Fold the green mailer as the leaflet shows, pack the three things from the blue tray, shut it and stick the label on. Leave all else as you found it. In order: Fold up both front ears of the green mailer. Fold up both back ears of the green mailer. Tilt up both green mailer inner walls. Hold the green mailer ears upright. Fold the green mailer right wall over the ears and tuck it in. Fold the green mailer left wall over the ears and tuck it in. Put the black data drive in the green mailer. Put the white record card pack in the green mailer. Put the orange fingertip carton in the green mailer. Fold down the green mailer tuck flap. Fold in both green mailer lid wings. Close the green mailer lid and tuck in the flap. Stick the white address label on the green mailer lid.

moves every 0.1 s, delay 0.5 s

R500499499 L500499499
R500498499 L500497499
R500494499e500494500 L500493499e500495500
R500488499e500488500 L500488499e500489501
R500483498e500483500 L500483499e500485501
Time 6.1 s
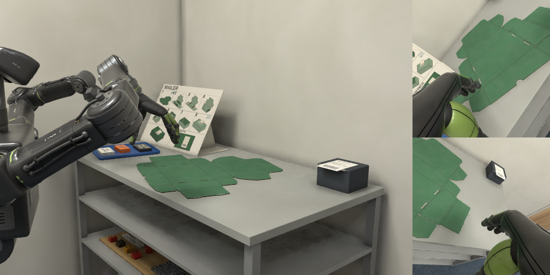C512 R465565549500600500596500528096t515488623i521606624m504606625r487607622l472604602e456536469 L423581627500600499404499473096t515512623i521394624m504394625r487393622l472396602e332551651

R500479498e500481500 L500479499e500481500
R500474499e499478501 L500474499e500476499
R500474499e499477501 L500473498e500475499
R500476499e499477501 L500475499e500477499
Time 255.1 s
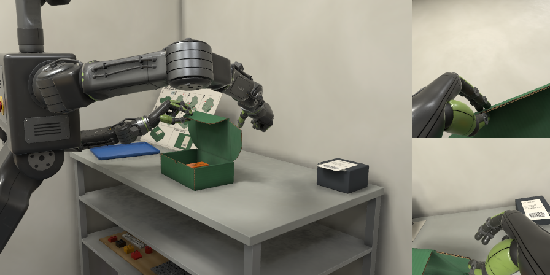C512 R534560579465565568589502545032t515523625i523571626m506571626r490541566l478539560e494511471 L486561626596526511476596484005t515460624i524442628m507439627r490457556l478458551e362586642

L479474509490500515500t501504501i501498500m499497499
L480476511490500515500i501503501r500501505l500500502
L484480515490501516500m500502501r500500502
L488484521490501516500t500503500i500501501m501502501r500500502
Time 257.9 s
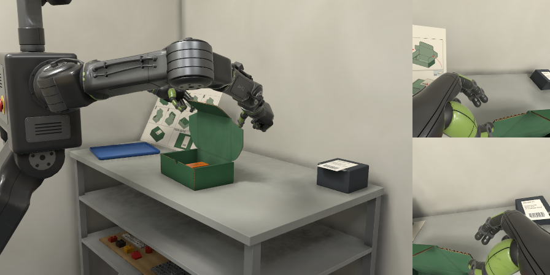C512 R534559579465565568589502545032t515523625i523571626m506571626r490541566l478539560e494510471 L483560661547564439422499438032t515477625i524430626m507429625r490459566l479461559e366546667

Re501520497
Re501521498
Re501520499
R499499500501500500500e500519499 Le502499500
R498499500e499520500
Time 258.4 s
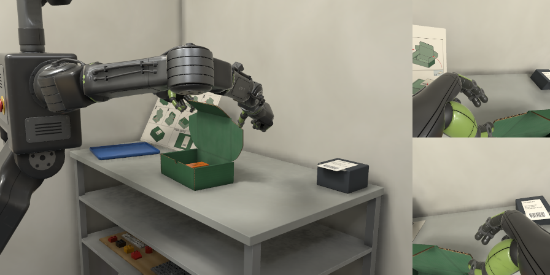C512 R534560579465565568589502545032t515523625i523571626m506571626r490541566l478539560e494514470 L483560661547564439422499438032t515477625i524430626m507429625r490459566l479461559e366546667

Re499521500
R499499499e499521501
Re499520502
Re499520503
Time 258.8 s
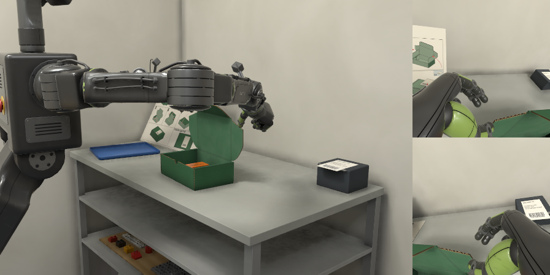C512 R534560579465565567589502545032t515523625i523571626m506571626r490541566l478539560e494522468 L483560661547564439422499438032t515477625i524430626m507429625r490459566l479461559e366546667

Re499518504
R499499499500501501500
hold
hold
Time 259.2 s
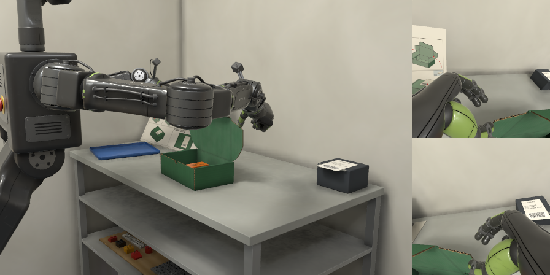C512 R534559579465565568589501545032t515523625i523571626m506571626r490541566l478539560e494531468 L483560661547564439422499438032t515477625i524430626m507429625r490459566l479461559e366545667

hold
R495505506501499499500 L504506493
R492511513501499498500 L509512487501500499500
R491515516501500498500 L511515484
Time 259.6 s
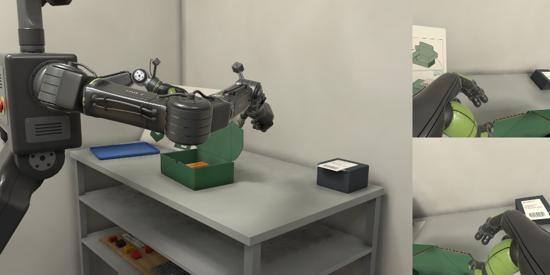C512 R534560579465565568590502544032t515523625i523571626m506571626r490541566l478539560e493538468 L483560661547564439422499438032t515477625i524430626m507429625r490459566l479461559e366546667

R491514515 L510514486501500499500
R490514514501500498500 L510514485501500498500
R491512513t500502500i500499500m500499500 L509513486t500499500i500501500m500501500e508505497
R494507508501502499500t500508498i500496499m500496499r500500499l501500499 L505507491501498499500t501492498i500505499m500504499r500500499l500500499
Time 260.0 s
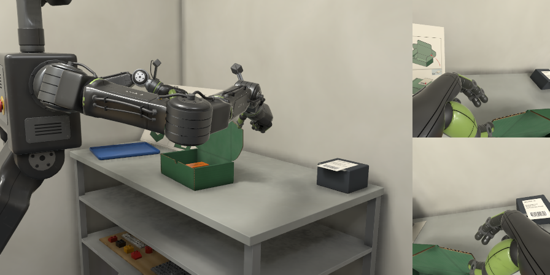C512 R533561581465564568589501545032t515523625i523571626m506571626r490541566l478539560e493538469 L484562659547564439421499438032t515477625i524430626m507429625r490459566l479461559e366546667

R497501502501503500500t500506500i500495500m500495500r500499500l501500500 L501501497501496499500t500495500i500505500m500505500r500501500l501500500
R498499499500503500500i500495500m500495500 L498499499500496500500t500496500i500505500m500505500
R499499499500504500500t500502500i500496500m500495500 L498498500500496500500t499498501i500504501m500504501r500500501l500500501
R498499499500504500500t500504500i500495500m500495500 L499499499500496500500t500497500i500505500m500505500
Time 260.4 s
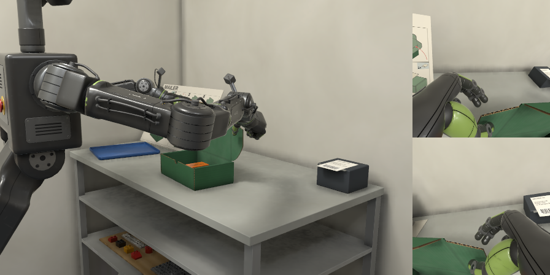C512 R530568588467564569589498545032t515523625i523571626m506571626r490541566l478539560e494541472 L489569653548564440421501438032t515477625i524430626m507429625r490459566l479461559e370550666

R499499499500504500500t500505499i500498500m500498499r500501499l500500499 L499499499500497500500t500496500i500506500m500505500
R499499499500504500500t501515496i499493498m500494497r500501498l500500498 L499499499500497500500t500495500i500507500m500506500
R498499500501503500500t500504500i500495500m500495500r500501500l499500500 L499499500500496500500t500501500i500506500m500505500
R498498500501503500500m500497501r500500501l500500501 L499499499500496500500i500507500m500505500
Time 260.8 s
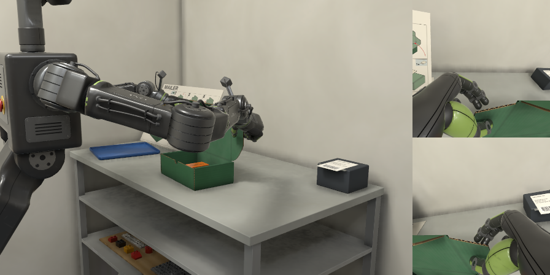C512 R529569589470564571591498541021t515529625i523565625m506565625r490540566l479539560e494543473 L490570651551564443425502434022t515472624i524435626m507435625r490460566l479461559e370550665

R498499499500505500500t499492502i501498501m500498502 L498499498500495500500t500502500i500506500m500506500
R494501497499510500500i500496500m500496500 L495500496500491500500i500505499m500505500
R491500496500515500500i500495500m500495500 L493500494500485500500t500496499i499504498m500502499
R489499496501517500500t500499500i500495500m500495500 L492500493500482500500t501484496i498507497m499505497r500500498l501499498
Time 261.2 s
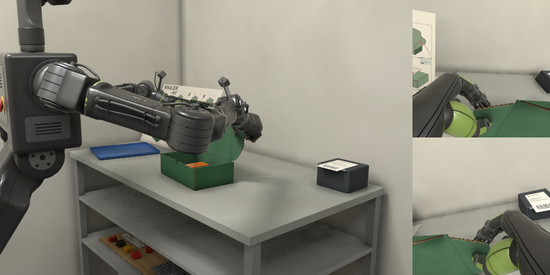C512 R529569589474564572594498535005t516539622i523559624m506559624r490540565l479539559e494543473 L490570652554564446428502431011t515468625i524442626m507441626r490460566l478461560e370551665

R489499497501518501500t501508498i500498499m500497498e499511507 L493499491499482500500t500494500i500499500m500502500r500500499l501500500
R489499498500518501500t502520493i498493496m499493495r500500497l500500498e500511512 L494499491499482499500t500496499i499500500m500503499
R489499499500518500500t504530487i497489494m499488492l501500497e500514516 L494500490500482499500t502485495i498506497m499510495r500500498l500500499
R487500500500518500500t504529486i497488494m499484490r500500497e501514520 L494500488500482500500t504473488i497513494m498517490r500500497l500500497
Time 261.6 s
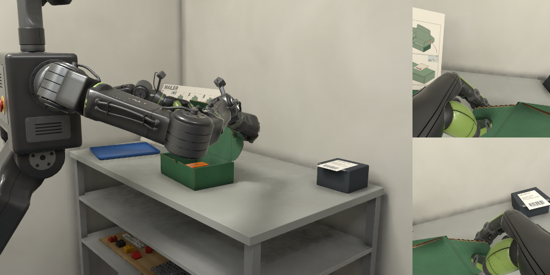C512 R528570588483564575597498524008t515533624i524555625m506556625r490540566l479539560e493546473 L489571651560564452437502423006t515470625i524450625m507447626r490460566l478461560e369553665

R486499501501518501500t505526487m499483490r500500497l501501497 L494500486500482500500t505472486i497514493m498518489
R484499503501516501500t505525488i497488494m498482490r500500497 L496500484499484500500t505472487i495514494m498519489r500500497l501500497
R483500505500514501500r500500497l500500498 L498500483499486500500r500500497
R483500507500511501500i498487494m500482490r500500497l500500498 L499501482500489500500t506474488i495516492m498520488l501499498e523507488
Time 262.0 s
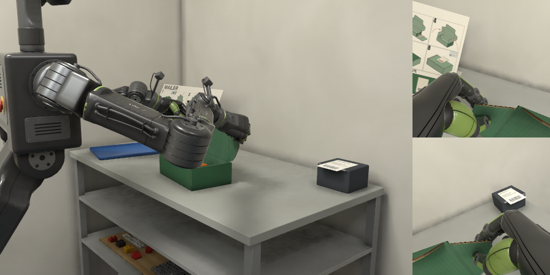C512 R524570587504563577600498497000t514538623i523550624m506555625r490540565l479539559e492551475 L487570648571563470460502408001t514465624i523451625m507446626r490460565l479461559e370559662

R483500509500508501500t505518492i500488494m498488493 L501501481500492500500t504480492i495512494m498514492
R484500510500505500500t501507498i500496499m499497499r500500501l500501500 L502501482499495500500t500492497i498504498m499503498r500500501l500500501
R485500511500502500500t498500500i499500500m500503501l500500501 L503501482499498501500t498499499i501500499m500497501
R486501511499501501500t498499499i498501499m501505501 L504501483500499501500t498501499i503499499m500494501
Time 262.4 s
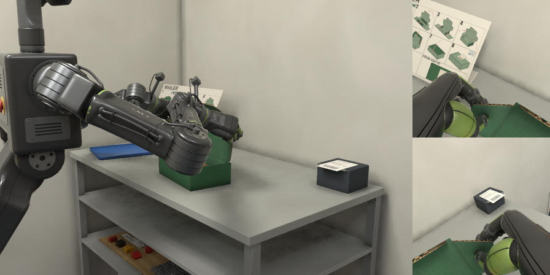C512 R520569587524563574596498471000t513541622i521551624m506554625r490540561l479540555e492557483 L484570645577563490486501401000t513461622i524451625m506448625r490460562l479461556e377565657

R487501511499500501500t498498499i499501499m500506501 L505501483t498503499i500499499m500492501
R488501512m500504500 L506500484t498505500i500492500m500490501r500500502l500500502
R489501512e500500514 L507500486t499506501i500494499m499493501
R493502509i500492498e501498510 L505500490t500505501i499498497r500500503
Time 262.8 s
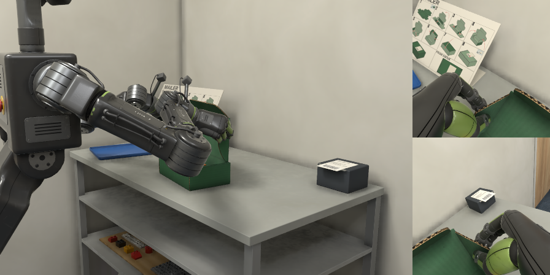C512 R515569589533562571591498459000t515539623i522554625m506552624r491540560l479540554e491561493 L484570639578562499498501400000t515463623i522448626m507450624r491460561l479460555e385568653

Rt499501499i500490497 L503500494t500504501i498504497m500499500l500500502
Ri499489496 Lt501496500i498510498m500502499r499500502
Rt499501499i499489496 Lt501490498i499510499m500504498r499499500l501500500
R497501502t499499500i499494497m500505500r500500501l501500501 Lt501498500i500502500m500497500r500500501l500500501
